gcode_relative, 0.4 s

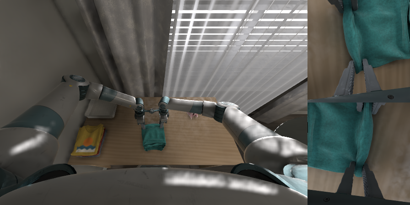R 470 -61 778, -19 5 -98, 98 6 -19, 20. L 459 81 781, -19 -8 -98, -98 -4 19, 21. Base. Head 0 54. Camera 129 0 1591, 58 0 -82, 0 -100 0

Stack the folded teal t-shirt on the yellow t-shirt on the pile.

T1 G91 G1 X-4.8 Y-0.1 Z0.3 A0.1 B-0.3 C0.0 S10.7
T2 G91 G1 X-4.8 Y-0.3 Z0.0 A-0.1 B0.2 C0.2 S12.6
